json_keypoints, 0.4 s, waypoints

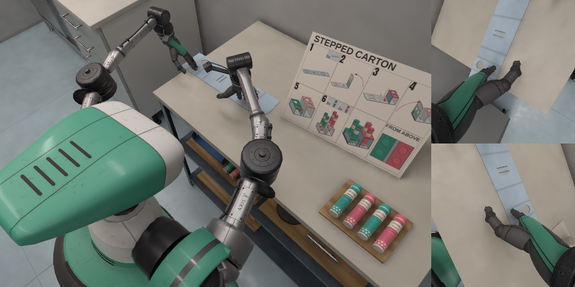R 580 99 49, -45 -21 -87, 78 37 -50, 64, tips 90 70 76, 27 144 96, 4 153 102, -18 145 97, -39 124 84. L 608 463 50, -42 29 -86, -71 48 51, 61, tips 91 -73 71, 26 -144 97, 4 -153 102, -18 -147 96, -39 -125 83. Base. Camera 59 -368 878, 37 44 -82, 65 -75 -10
{"right": {"points": [634.0, 124.4, 152.7, 547.4, 83.4, 69.2, 613.0, 114.7, 27.8], "thumb": [89.7, 70.2, 76.3], "index": [26.5, 144.4, 96.2], "middle": [4.5, 153.4, 102.1], "ring": [-17.6, 144.7, 97.0], "little": [-38.9, 124.1, 84.2]}, "left": {"points": [658.2, 428.0, 153.5, 579.2, 482.2, 70.8, 636.7, 443.2, 29.7], "thumb": [90.5, -72.7, 71.4], "index": [26.4, -143.8, 96.9], "middle": [4.4, -153.0, 101.8], "ring": [-17.9, -146.7, 95.7], "little": [-38.7, -124.8, 83.3]}, "base": [0.0, 0.0, 0.000]}

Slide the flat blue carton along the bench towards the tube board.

{"right": {"points": [634.7, 124.4, 146.4, 547.6, 83.5, 63.4, 612.8, 114.6, 21.6], "thumb": [87.7, 70.2, 78.3], "index": [27.1, 145.0, 95.4], "middle": [4.5, 153.5, 102.3], "ring": [-17.5, 144.7, 97.0], "little": [-38.8, 124.6, 83.2]}, "left": {"points": [658.3, 429.2, 147.9, 578.6, 482.9, 65.0, 637.3, 442.6, 23.4], "thumb": [91.5, -70.7, 72.4], "index": [26.7, -146.1, 93.7], "middle": [4.5, -153.0, 102.5], "ring": [-18.3, -146.9, 95.0], "little": [-38.7, -124.9, 83.4]}, "base": [0.2, 0.6, -0.001]}
